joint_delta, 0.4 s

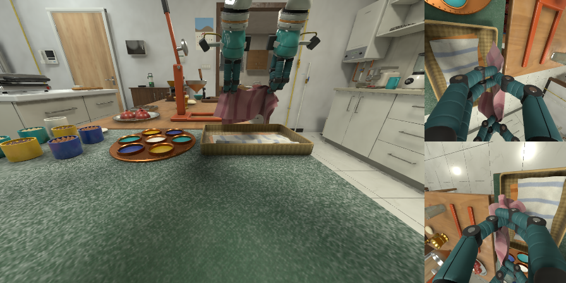R joints 112 60 -74 83 78 -77 -130, 679 -191 172, 43 -1 -90, -90 -1 -43, 0, tips 0 15 137, 12 8 141, -12 22 145. L joints 136 26 -104 64 -82 64 67, 659 -53 165, 43 -1 -90, 90 0 43, 0, tips 0 5 141, 12 -5 144, -12 -4 146. Torso joints 396. Base. Head 0 22. Camera 190 0 179, 93 0 -38, 0 -100 0

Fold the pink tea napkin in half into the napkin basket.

R484507500492495516485500t500512489i500492496m500479492 L500478505473504507494500t500477486i500516491m500526485 B500500500 E501499
